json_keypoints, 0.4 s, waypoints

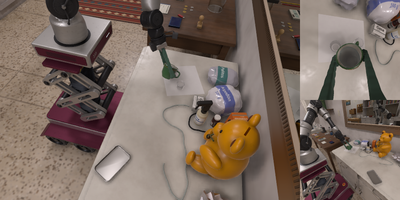R 519 -4 69, 42 -14 -89, 46 -82 35, 73. Camera 564 -685 741, -11 58 -80, 97 24 4
{"arm": {"points": [468.6, 12.9, 176.9, 497.9, 33.9, 53.4, 540.9, -41.7, 85.6]}}

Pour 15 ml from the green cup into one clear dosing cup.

{"arm": {"points": [467.9, 13.7, 176.7, 500.7, 26.9, 55.9, 536.1, -34.8, 82.7]}}
